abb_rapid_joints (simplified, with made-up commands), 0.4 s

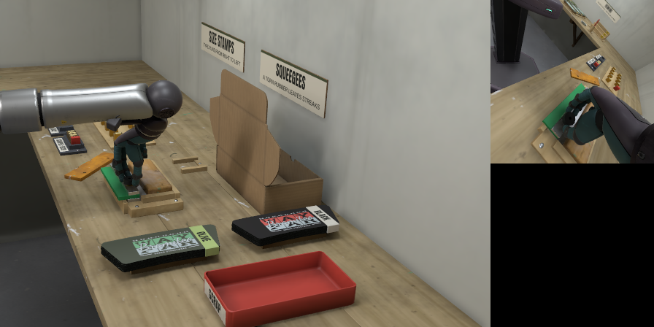R joints 35 84 87 44 -49 107 -110, 616 -67 66, 0 0 -100, -56 83 0, 24, tips 15 25 124, 24 64 126, 6 65 125, -10 40 66, -21 40 59. Torso joints 605. Base. Camera 676 -1388 631, 14 92 -37, 99 -14 4
MoveAbsJ [35.4,83.7,87.2,43.7,-49.3,107.4,-109.8], v10, fine, tool0;
g_MoveTo 24.4;
Set_thumb [14.6,24.9,124.3];
Set_index [23.8,64.1,126.1];
Set_middle [6.1,64.6,125.0];
Set_ring [-9.6,40.1,66.0];
Set_little [-21.0,39.6,59.4];
Set_torso [605.3];
Set_base [0.0,0.0,0.0];

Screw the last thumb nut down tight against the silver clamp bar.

MoveAbsJ [53.4,81.4,87.2,69.8,-47.8,73.0,-65.8], v300, fine, tool0;
g_MoveTo 19.9;
Set_thumb [15.0,28.0,123.8];
Set_index [23.5,59.1,124.7];
Set_middle [6.1,61.9,125.1];
Set_ring [-9.6,40.1,65.4];
Set_little [-20.8,39.6,59.3];
Set_base [-0.1,0.0,0.0];
